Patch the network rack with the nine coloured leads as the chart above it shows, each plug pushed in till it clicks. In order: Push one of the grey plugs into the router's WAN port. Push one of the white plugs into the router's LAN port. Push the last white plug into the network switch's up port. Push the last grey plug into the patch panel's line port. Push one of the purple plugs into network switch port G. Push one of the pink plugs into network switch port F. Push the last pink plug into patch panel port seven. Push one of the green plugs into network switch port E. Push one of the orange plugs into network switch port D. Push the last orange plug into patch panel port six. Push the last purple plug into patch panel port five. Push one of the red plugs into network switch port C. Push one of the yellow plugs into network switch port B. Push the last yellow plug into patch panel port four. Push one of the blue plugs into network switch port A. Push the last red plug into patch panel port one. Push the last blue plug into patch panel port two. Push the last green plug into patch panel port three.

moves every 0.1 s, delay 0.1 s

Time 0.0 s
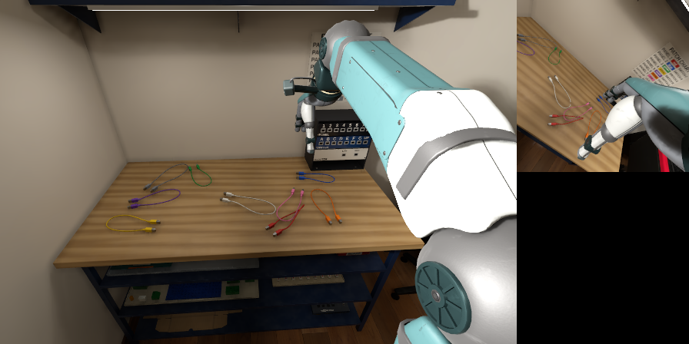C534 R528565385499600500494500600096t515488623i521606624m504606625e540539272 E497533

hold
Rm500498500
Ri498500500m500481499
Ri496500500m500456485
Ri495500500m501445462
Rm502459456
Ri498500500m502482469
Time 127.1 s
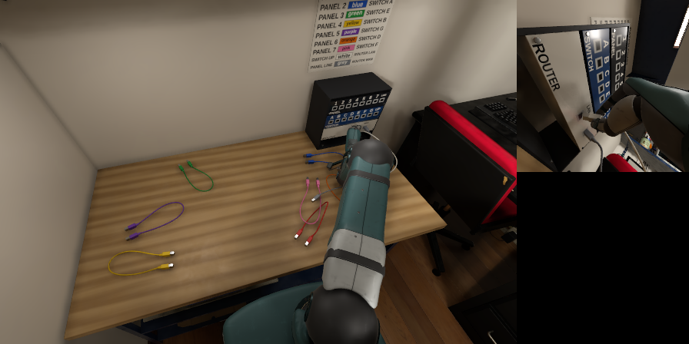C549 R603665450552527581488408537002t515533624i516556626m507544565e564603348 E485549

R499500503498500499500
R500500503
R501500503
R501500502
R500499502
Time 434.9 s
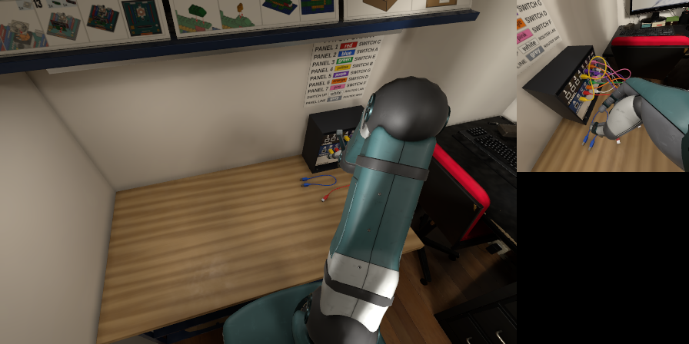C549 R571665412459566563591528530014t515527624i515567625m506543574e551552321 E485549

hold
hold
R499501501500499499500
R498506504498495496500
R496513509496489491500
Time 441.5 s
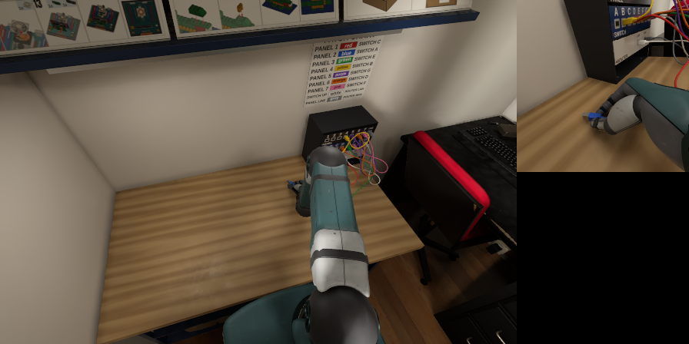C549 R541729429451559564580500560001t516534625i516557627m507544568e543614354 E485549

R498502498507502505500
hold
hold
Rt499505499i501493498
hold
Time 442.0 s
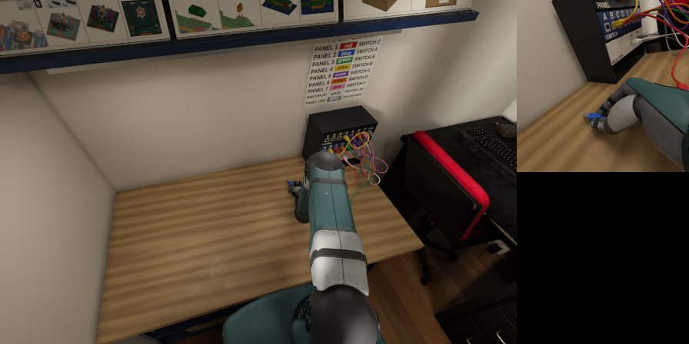C549 R540729429450550571582500558002t516534625i516557627m506544568e542619355 E485549

hold
hold
R498498499
R496494498
R490493495501498500500
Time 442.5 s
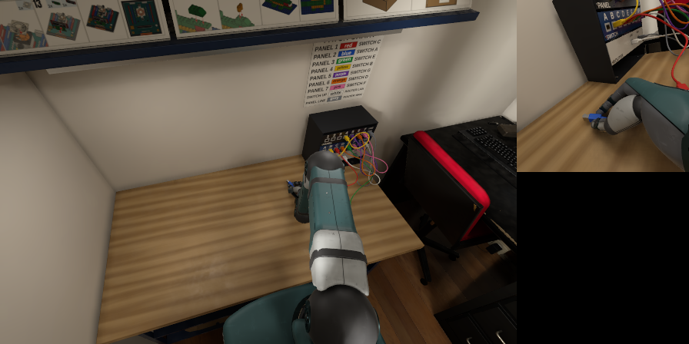C549 R540728429450550570581500558002t514533625i516556626m506544568e542619354 E485549

R484495492500497500500
R480497491500497500500t502505498i501494498
R479498491500496500500
R479500490500496500500
R479501490500496500500
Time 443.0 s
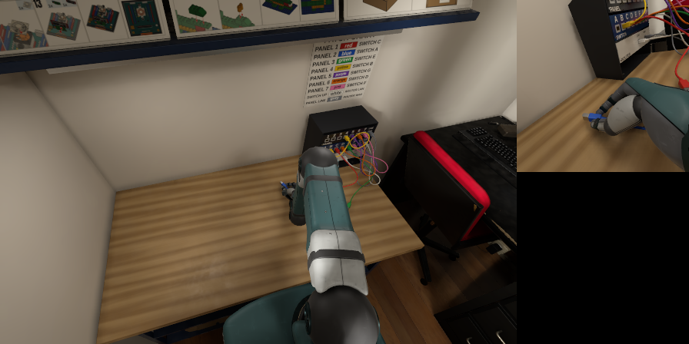C549 R530726424446550567578500563002t515533625i516556626m506544568e538616355 E485549

R481503491500496500500
R484505492500497500500
R490507495
R495508498500499501500
R498507499
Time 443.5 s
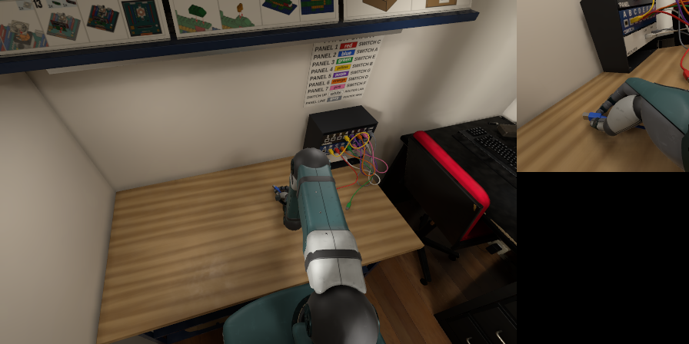C549 R523728420443550565575500566001t518534624i516557626m506544568e533617355 E485549

Rt496504499
hold
hold
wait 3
Rt493504499i501490497
R501502499500499499500t493508498i502485495
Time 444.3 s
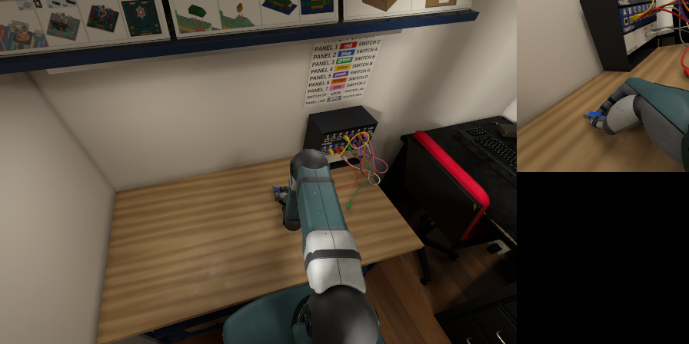C549 R522728420442549565575500566001t520535624i516558627m506544568e532618355 E485549

R505491499503498494500t493511496i503482493m500501498
R510478498507497488500t494512496m500500497
R519464499512496480500m500500497
R525457499514497473500t501514496i503486495m500500497
R529460499515498470500
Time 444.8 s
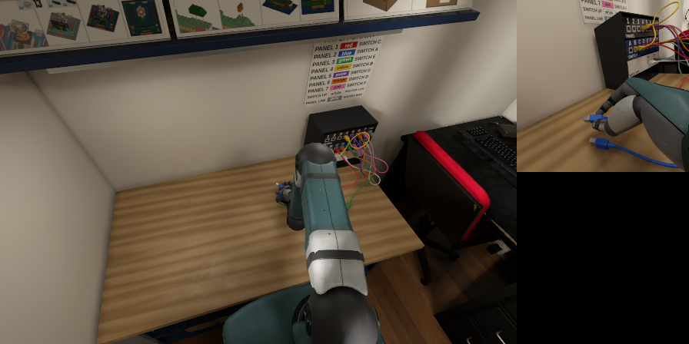C549 R529717419452554569569475568001t512533624i516555626m507544565e535612355 E485549

R530467500515500469500
R531473501515502469500
R532477501514504468500t503514495m500501499
R533479501513506468500
R533481502513507469500
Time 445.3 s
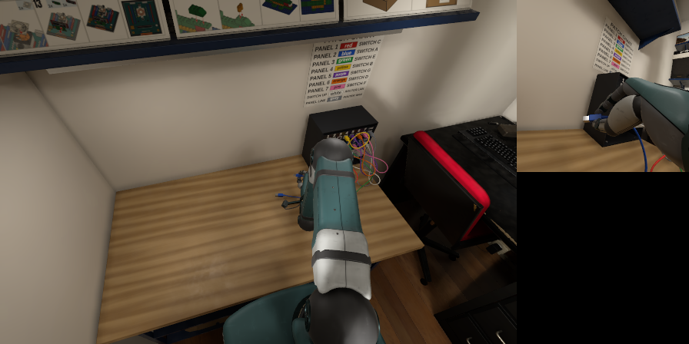C549 R547701420487553584539425553001t513534624i518555626m506545563e544607354 E485549

R534482503513509469500
R535483505512511470500t503514496
R539486508514513472500
R541489515516513476500
R536498526516510484500
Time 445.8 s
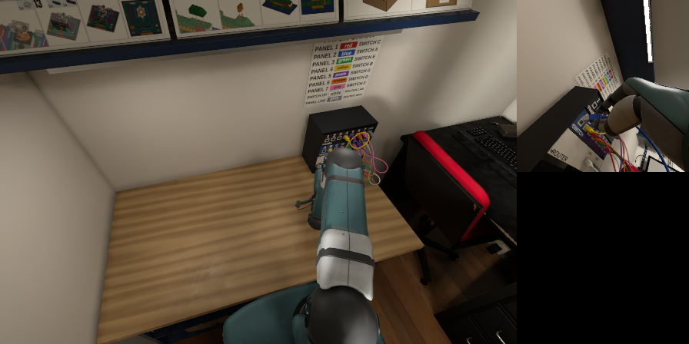C549 R568691424529526592498404527001t514534624i518555626m506545562e553615353 E485549

R528506534516505492500t504515496
R514509532511501497500
R503508524506499499500
R499504513
hold
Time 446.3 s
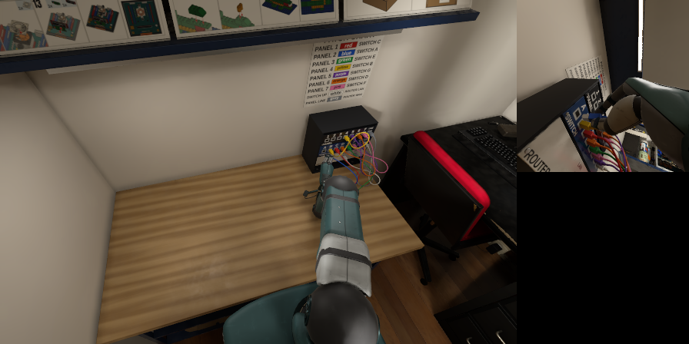C549 R578692439537502593487401507001t516534625i518555626m506545562e556638350 E485549

R499501501
hold
hold
hold
hold
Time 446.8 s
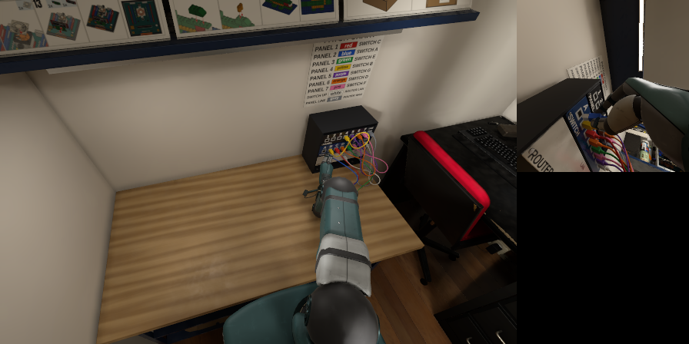C549 R577693439536502593488401507001t516534625i518555626m506545562e555639349 E485549

R500500500500499501500
R500500502501497504500
R501499503502495507500
R501499503502495507500t503514495
R500499503502495507500
R500500503502495508500
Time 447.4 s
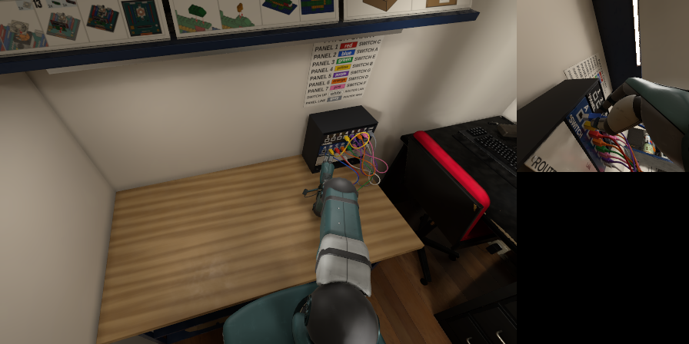C549 R577692440531503595496400505001t516534625i518555626m506545562e555640349 E485549

R501500503502496506500
R501499504501498503500
R500499504
R500499503
R501498503501500500500
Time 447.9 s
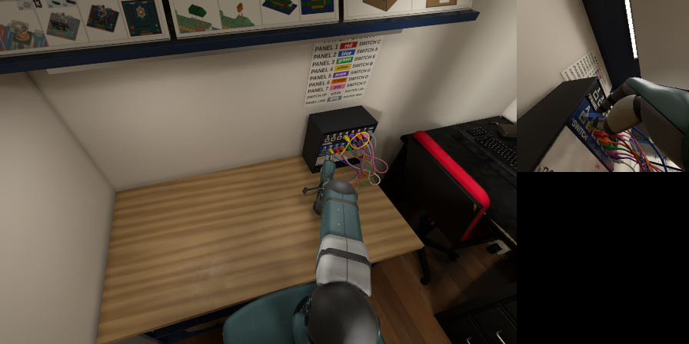C549 R577692442524503597504400502001t517534624i518555626m506545562e555641349 E485549

R502498503
R502498502
R502498502
R503498502
R502498501
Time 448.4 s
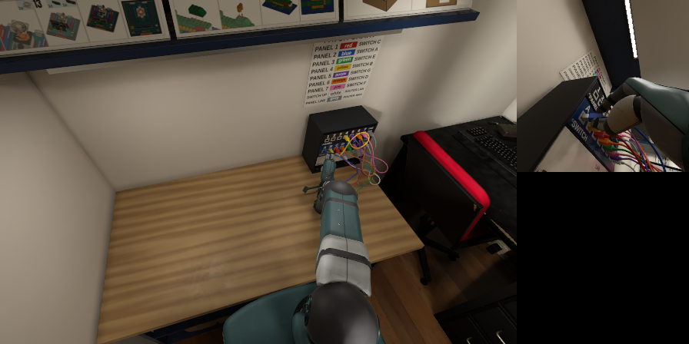C549 R578691443524503597504400502001t516534624i518555626m506545562e556642348 E485549

hold
hold
Rt504514496i500486494
R501499501500500500500
hold
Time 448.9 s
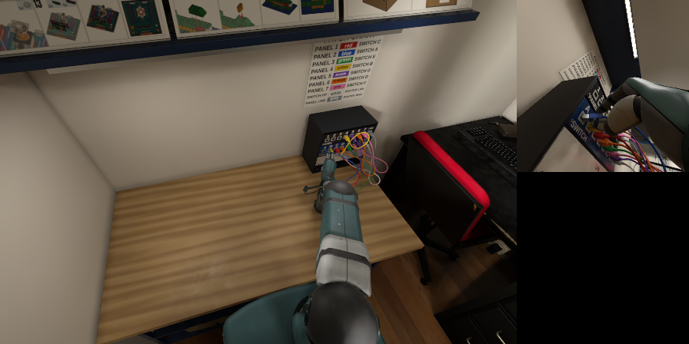C549 R578691443525503597504400502001t515534624i518555626m506545562e556641349 E485549

hold
hold
Rt505515496i502488496
R500500500
R499501500
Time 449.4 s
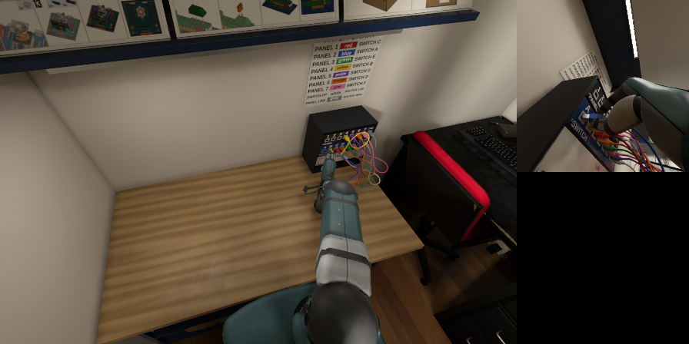C549 R578691443525503597504400502002t515533624i516555626m507545562e556641349 E485549

R498501501
R497502501i503486495
R496502501500499500500
R496502501499499500500
R496503501
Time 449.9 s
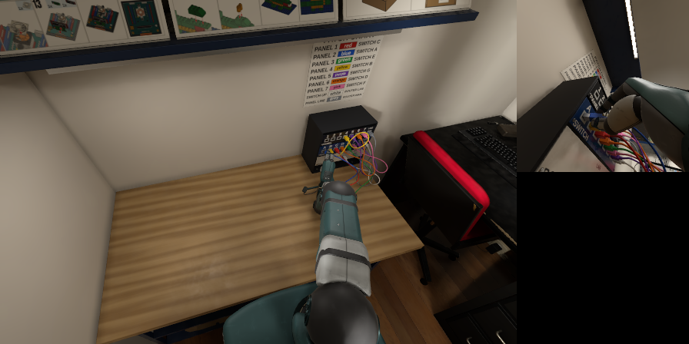C549 R577692444524503597504400502001t516535624i517556626m507545562e555642349 E485549

R496503501498499501500
R496504501i501485494
R496503501
R497502502499500500500
hold
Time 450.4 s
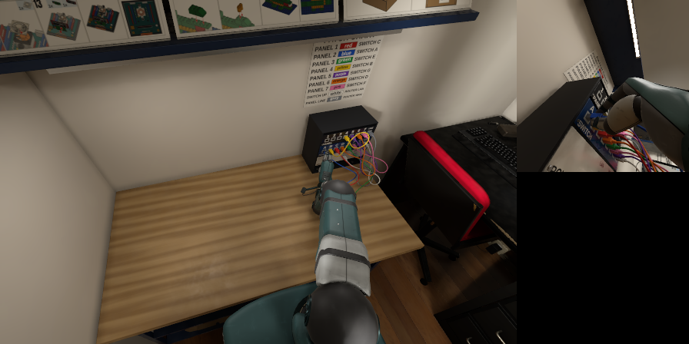C549 R575693443523505597505400504001t517534625i516556626m507545562e555641349 E485549

hold
hold
hold
hold
hold
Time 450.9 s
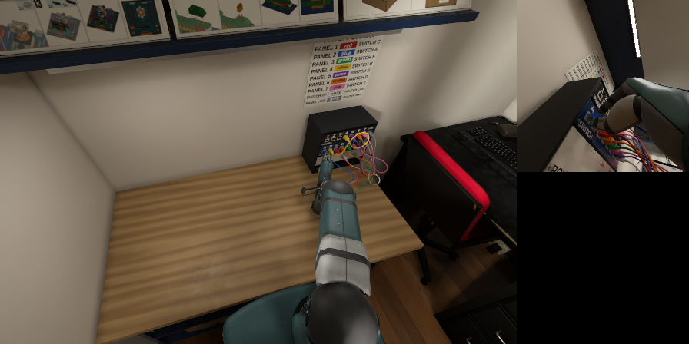C549 R575693444523506597505400505001t517534625i516555626m507545562e554641349 E485549

Rt503518493i503483493m500500501
Rt504528488i505473487
R500501502t505534484i507467482
Rt505534483i507467481
R499502503i507466481
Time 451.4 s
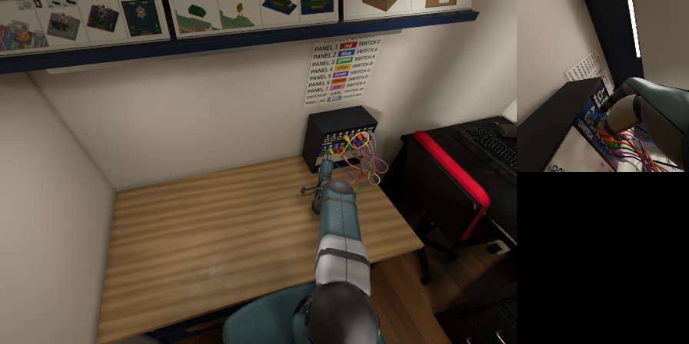C549 R575693444523506597505400505000t516535624i516555626m507545563e554641349 E485549

R498502504
R498502506499499500500
R498503508
R497503508
R497503509498499500500
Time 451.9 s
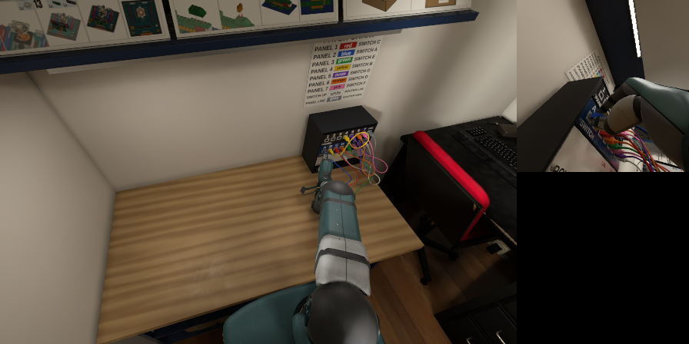C549 R575694445523506597505400505000t516536624i516556626m507545563e554642349 E485549

R496503510
R496502510t504532484i508464480m500500499
R496502510
hold
R499501504500500500500
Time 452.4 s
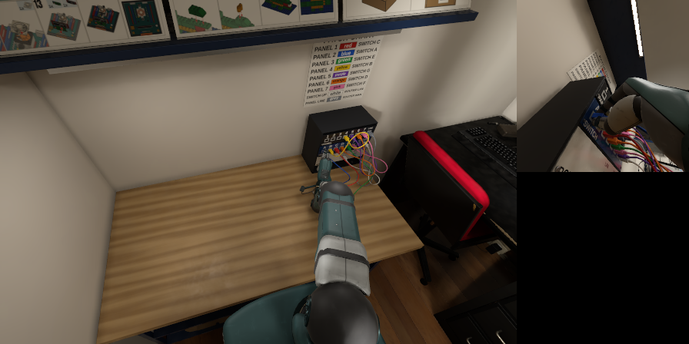C549 R574694447522506597505400505000t515536624i516556626m507545563e553643349 E485549

R501500501
R501500501500500500500
R500500501
hold
hold
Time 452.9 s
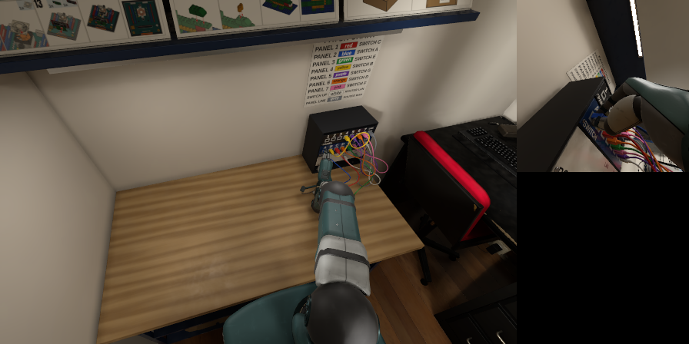C549 R575694446522506597505400505000t515536624i516556626m507545562e554643349 E485549

Rt502517494i504481493
Rt500501500i500499500
Rt500498500i498502500
Rt498497499i493504499
Rt500491500i497511499m500499503
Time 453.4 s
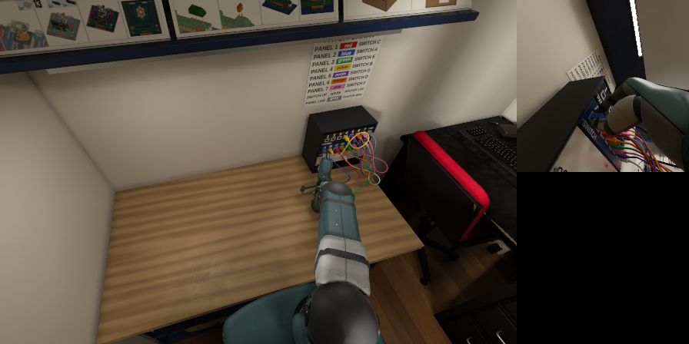C549 R575694446522506597505400505003t515533624i518558627m507545562e554643349 E485549

Rt500489500i497512498
Rt500495500i498508499m500500505
Ri500502500m500500504
R497499494t500502500m500499507
R493498484i500498500
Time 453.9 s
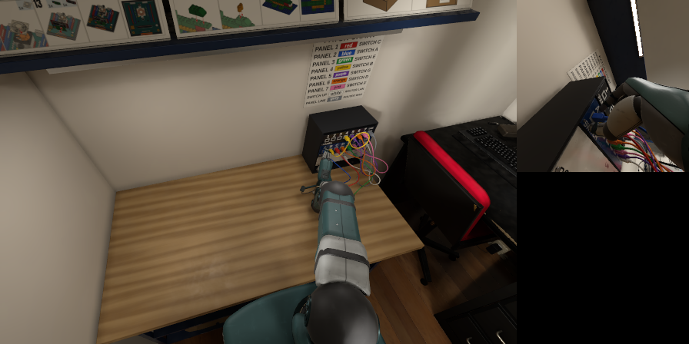C549 R574694446522506597505400505016t515525624i515569625m507544568e554643349 E485549

R487493472497499501500m500500505
R480487461492498502500i500499500
R476482455488498503500
R475481454485498503500
R480485459480499502500
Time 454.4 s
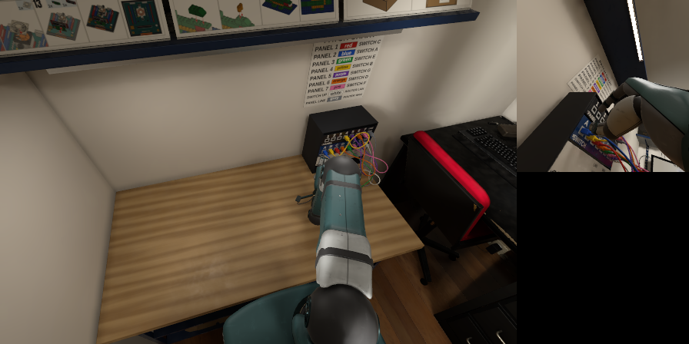C549 R565688426519521596508402520014t515526624i515567625m507544574e553622353 E485549

R488494468473501499500
R497505478468502497500
R505513488467502495500
R511518496467501494500
R514520500467500494500
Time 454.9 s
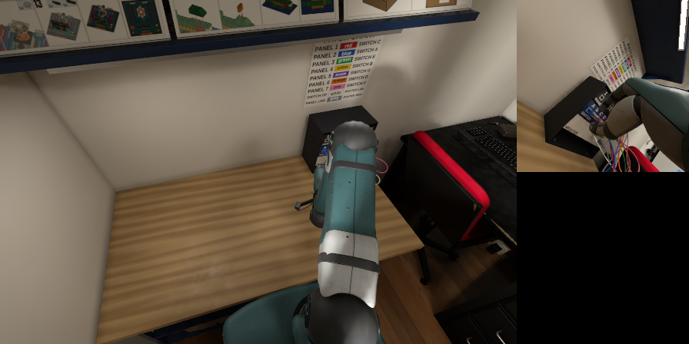C549 R563691413524566571505426567014t515526624i515567626m507544574e551591349 E485549

R515521501467499495500
R516522502467497496500
R515522503468496496500
R514520502471495498500
R512517501476496499500
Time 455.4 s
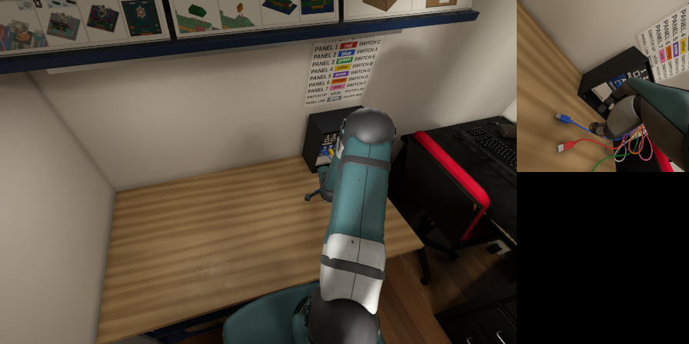C549 R571705412529593524496476597014t515526624i515567626m507544574e553579343 E485549

R509513501482496500500
R505508500488497500500
R502503500
hold
hold
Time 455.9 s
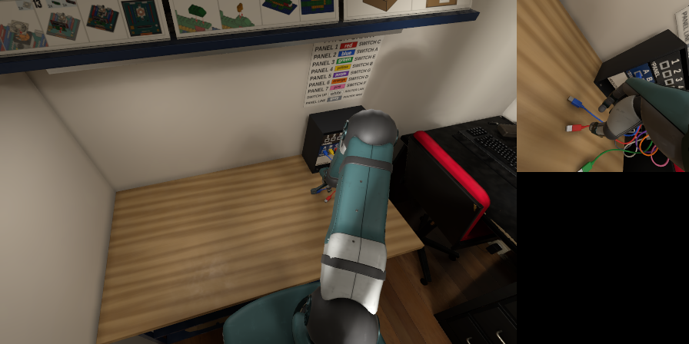C549 R574710411529596503490500600014t515526624i515567626m507544574e554580343 E485549

R501505499502495495500
R502511498504490490500
R502516496506487485500
R503520495507484481500
R504521495508484479500
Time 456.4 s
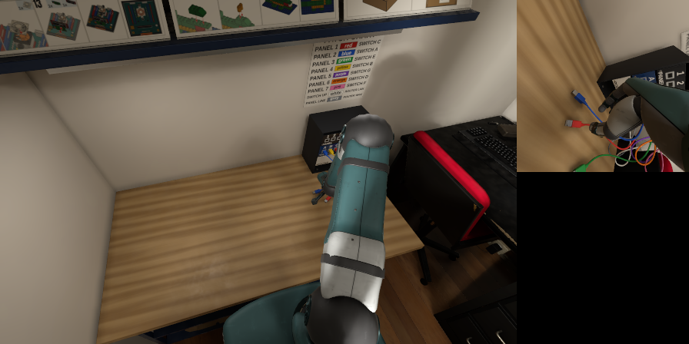C549 R576715411544589515474496597014t515526624i515567626m507544574e555584345 E485549

R504522496508485478500
R504523496507487480500
R503522496505490483500
R502519497503494489500
R501515499502497494500
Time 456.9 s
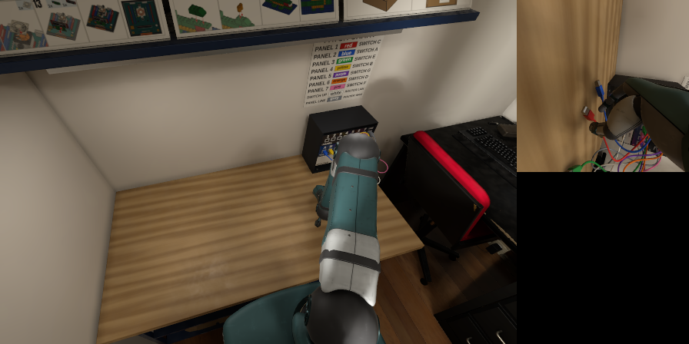C549 R579726409566565537451500587014t515526624i515567626m507544574e556600350 E485549

R500509500
hold
hold
R500499500
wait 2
Rt500504500i500495500
hold
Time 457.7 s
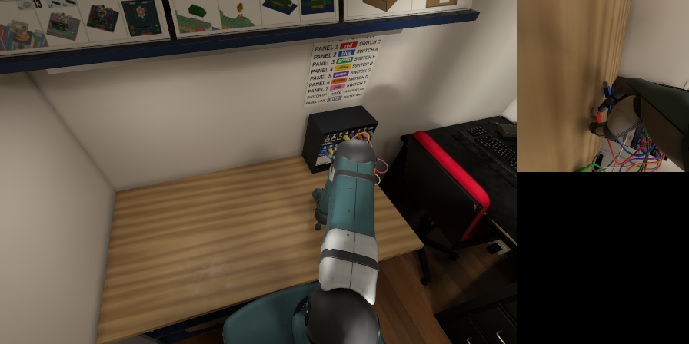C549 R579729409567563539450500586014t515526624i515567626m507544574e556606351 E485549

R501499500497503505500t500504500i500494500
R501499501494507511500t500504500i500494500
R502498502492510517500i501494500
R502497503491514520500t500503500i501494500
R502498503492516521500t500501500i500497499
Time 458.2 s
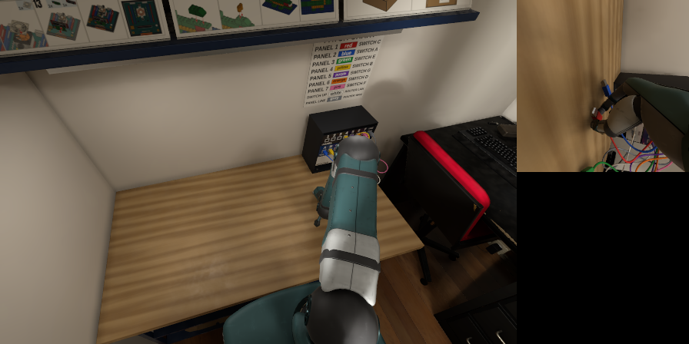C549 R579729410560575528458499591005t515532624i516559626m507544574e557601350 E485549

R502499503493518521500t500503499i500496498m500500498
R503499502495519520500i501496498m500500497
R503500501497520519500t501506499i501494499m500500497
R503500501499521518500i501495499m500500497
R504500501500522517500m500500497
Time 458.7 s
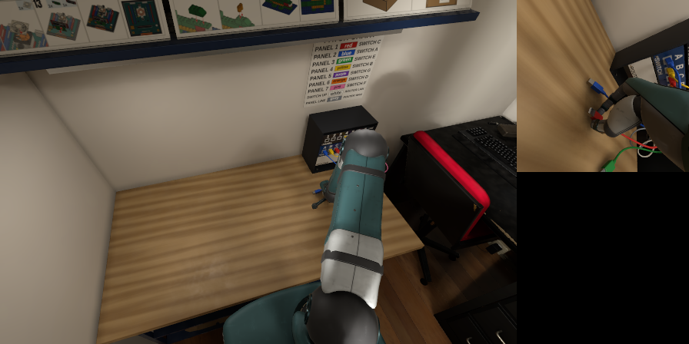C549 R579729410531595503492500600004t515532624i516558625m507544571e559596348 E485549

R504501501501522517500
R504501500503522516500
R504501499505523515500
R504501499506523515500
R503501498507522514500
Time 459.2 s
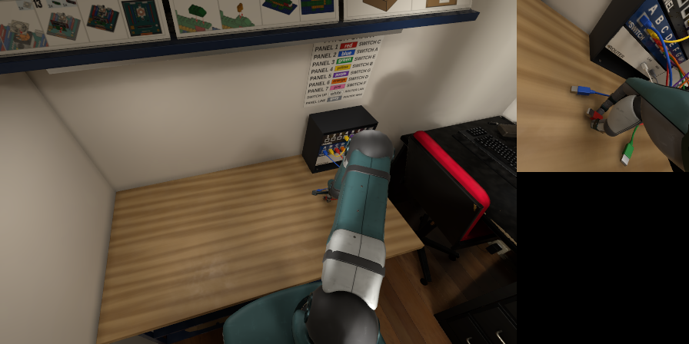C549 R580729410500600500534500594004t515532625i516557626m507544569e561596347 E485549

R503501498509522514500
R502502497510522514500
R502502496511521514500
R502503496513521513500
R501503496515520513500
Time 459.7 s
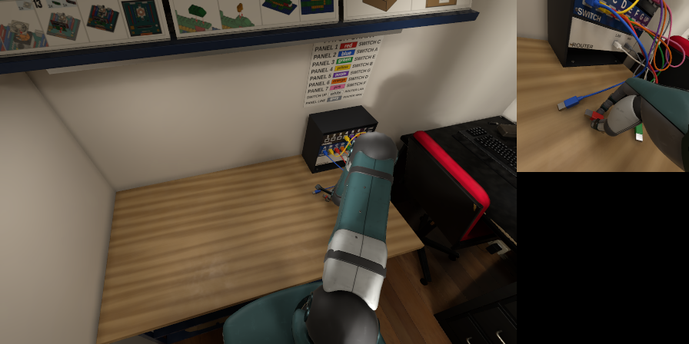C549 R580729410477595522570500572003t515532625i516558626m507544569e563597347 E485549

R500504496517518512500
R500504497519517511500
R500505496521515511500
R501505496523513510500
R500505497523511509500
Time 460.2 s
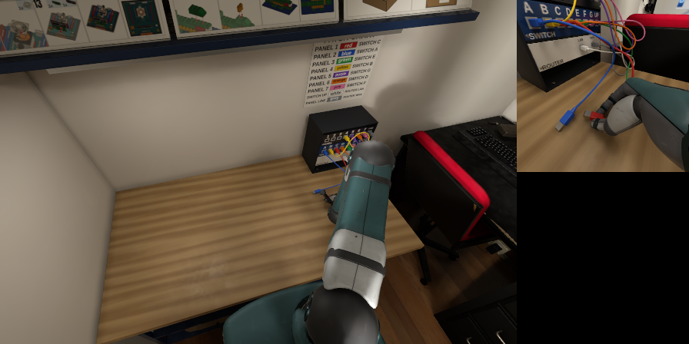C549 R580729409470574560590500544003t516533625i516558626m507544569e565605348 E485549

R500505497522509509500
R500504497519507507500
R500503498515504504500
R500502499508502502500
hold
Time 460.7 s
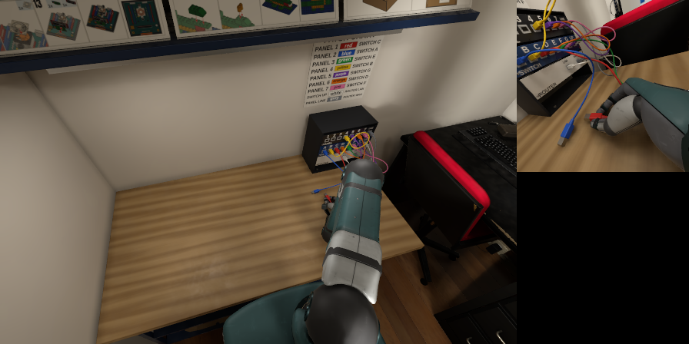C549 R580730409472543586595500530003t516533625i516558626m507544569e565621349 E485549

R501500500501500500500
hold
hold
hold
hold
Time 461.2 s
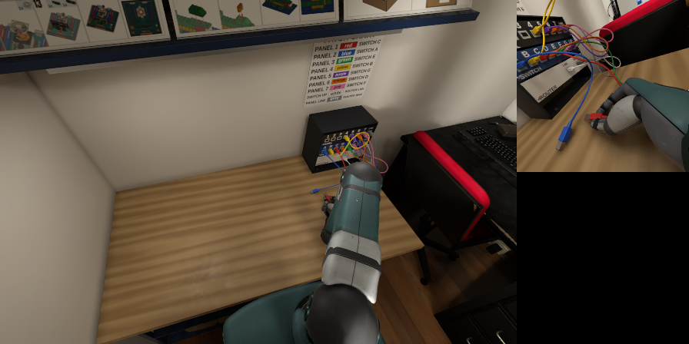C549 R580730409473541587595500530003t516533625i516558626m507544568e566623348 E485549

hold
Rt500506498i501493498
R500498499t500510497i501489496m500500498
R500488498t501512496i502487495m500500497
R501474496499500500500
R502458495498501501500i502487496m500500497
R501447494497501501500t501513496i502486495
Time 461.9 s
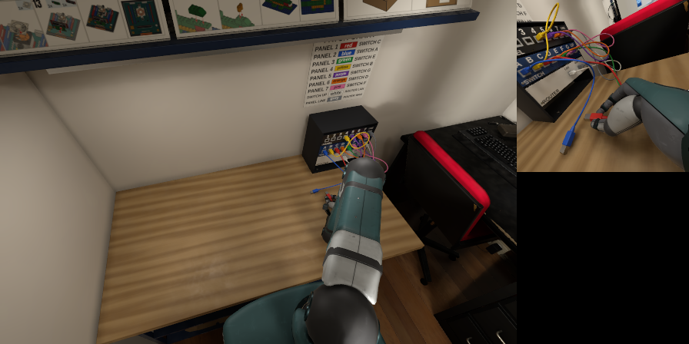C549 R580724408473542587596500530002t515533624i516557625m507544566e566617348 E485549

R500442496496500501500t502516495i503483494m500501498
R498440499496500501500t502519494i504481492
R496440504495499502500t502521493i504479491
R494441510493498502500t503524491i502477489m500500499
R493445519493497502500t504525490i499475487
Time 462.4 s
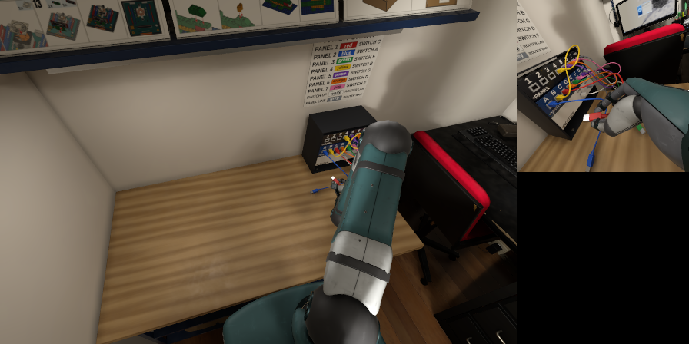C549 R581693406472547584596505529001t514534624i522556626m507545563e563582341 E485549

R493452528494496501500
R498471540499496499500t504523491i504477489
R504491549505497497500t504520493i503480491
R506507551508498497500t504522492i503478490
R504514545509498497500t504524490i504476488
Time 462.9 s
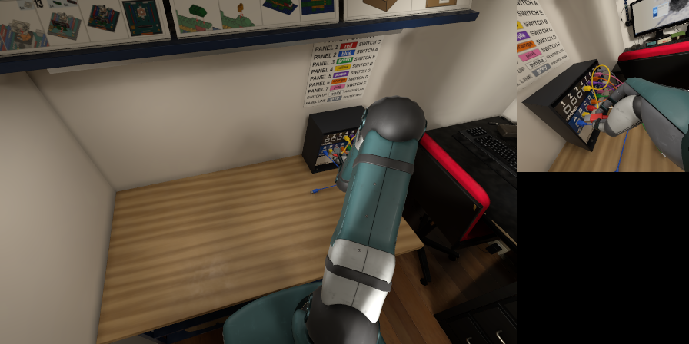C549 R579674424467551580594506535002t513533624i517556626m507545563e557568335 E485549

R500513534507498498500t504526490i505475488
R499509524505499499500
R500505512t504526490
hold
Rt503519493i504481492
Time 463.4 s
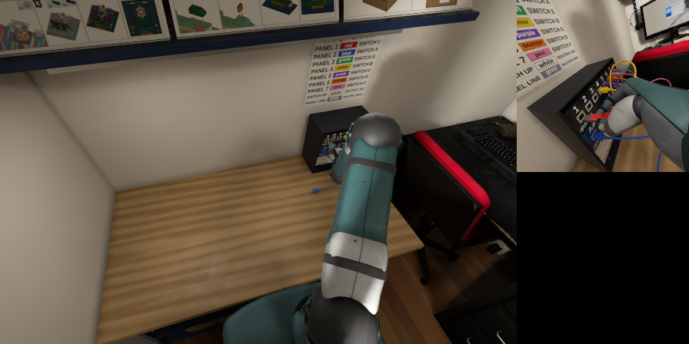C549 R579679441466544583593500537002t512533624i516555625m507545563e557582343 E485549

Rt501512497i502488496
hold
hold
R500500500
hold
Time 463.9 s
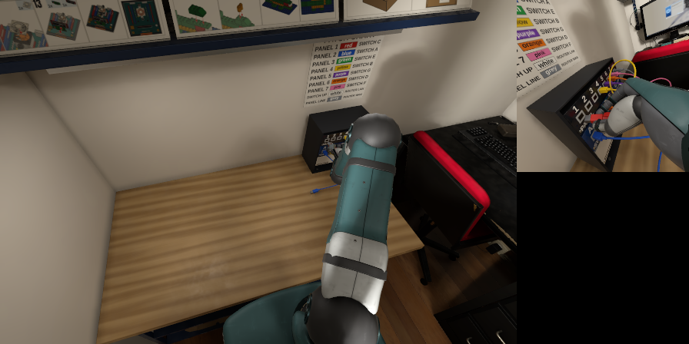C549 R579679441466543584593500537003t512532625i516556626m507545563e557582343 E485549

hold
hold
R500499501498500502500t501510497i502490496
R500497503496501505500i502491497
R499496503494502506500t501509497
R499496503493502507500i501492497
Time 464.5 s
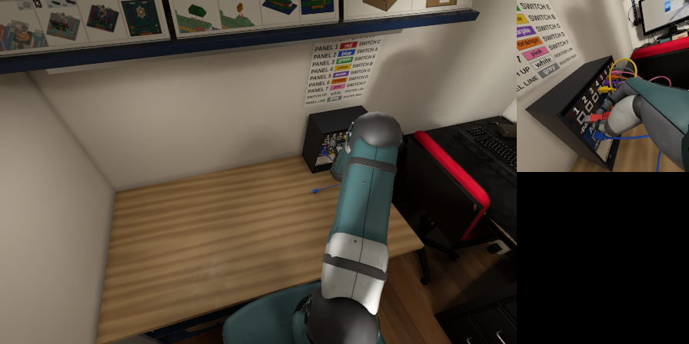C549 R579678441465545582593506536003t511532624i517556626m507545563e557581343 E485549

R500497504495501505500t502508498i501493497
R500500504m500500501
R500501504t502507498i501493498
R500501503
R500501503m500500501
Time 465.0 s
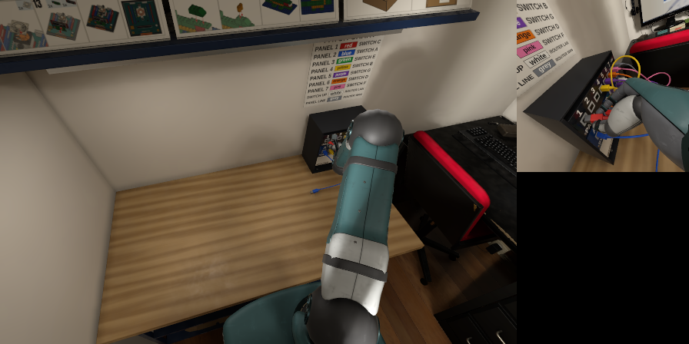C549 R579678443464548580593513535003t512532624i517556626m507545563e556579342 E485549

R500501503
R500501503
R499500503t503508498i501492497
R498499502t503509498i501491497
R498498501t504511497i501490496m500500499
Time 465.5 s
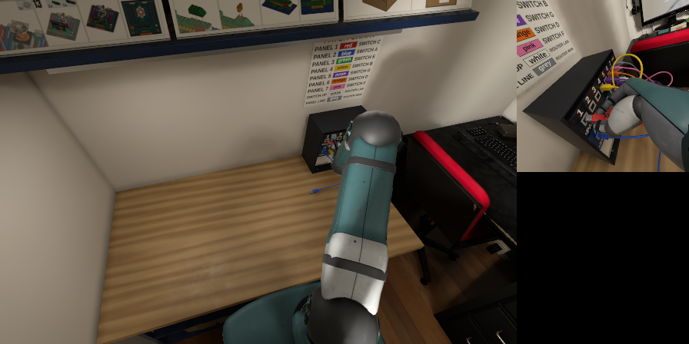C549 R579678445463548580593513535003t510532624i517556626m507545564e556580343 E485549

R497497501500500500500t504512497i502489496
R496497502500499500500t504513496i502487495
R496497502t504514496
R496497501
R496497501
